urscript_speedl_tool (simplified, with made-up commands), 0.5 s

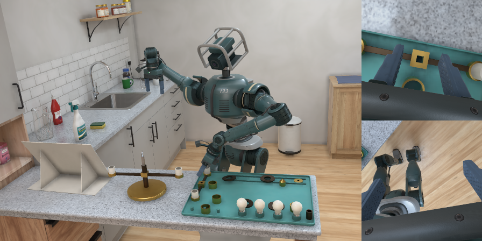R -186 483 2008, 0 100 0, -70 0 72, 110. L 28 829 1666, -51 85 15, 29 0 96, 50. Base. Camera 920, -3 32 95, 100 9 0

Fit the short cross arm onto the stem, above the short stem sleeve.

right: speedl(in_tool([0.000, 0.000, 0.000, 0.00, 0.00, 0.00]), a=5)
right: rq_move(0)
left: speedl(in_tool([-0.020, 0.002, 0.011, 0.00, 0.00, 0.00]), a=5)
left: rq_move(140)
set_base([0.000, 0.000, 0.000])
